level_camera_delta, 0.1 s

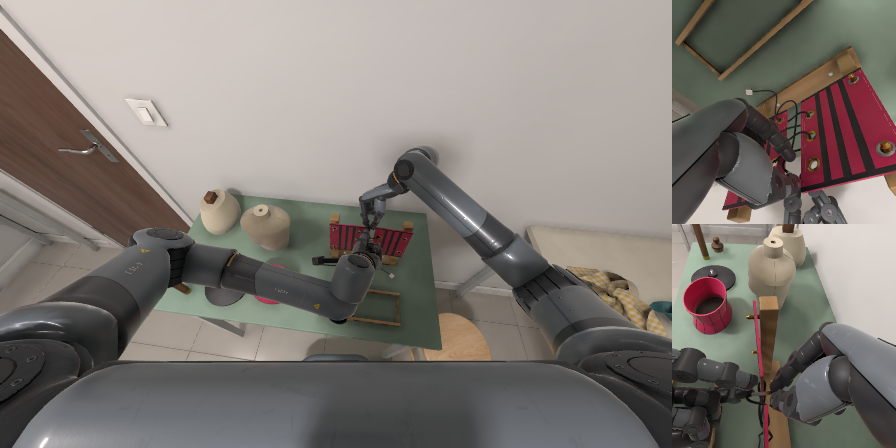R 101 553 377, -2 88 -47, -78 28 56, 0, tips 17 39 123, 24 53 125, 6 45 65, -13 42 57. L 89 555 333, 21 15 97, -30 -93 21, 4, tips 17 -32 124, 25 -62 125, 6 -44 75, -13 -41 66. Head 0 56. Camera 1575, 0 83 56, 100 0 0

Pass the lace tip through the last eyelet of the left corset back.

R500500500500500500500t503507498i499491496m500500500r500500500 L506500505500500500501i500500500m500500499r500500500
